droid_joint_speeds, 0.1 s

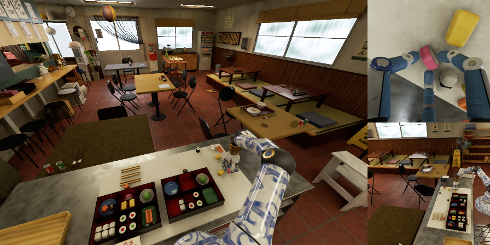R joints 64 65 45 75 -48 59 -23, 501 -361 835, 0 -1 -100, 98 20 0, 35, tips 0 -26 147, 22 12 147, -22 12 147. Torso joints 554. Base. Camera 24 122 1598, 79 -27 -55, -32 -95 0

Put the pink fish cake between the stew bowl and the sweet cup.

[0.00, 0.00, 0.00, 0.01, 0.00, 0.00, 0.00, 0.81, 0.000, 0.020, 0.000, -0.020, -0.020, 0.000, 0.010, -0.010, 0.000, 0.000, 0.000, 0.000, 0.00]
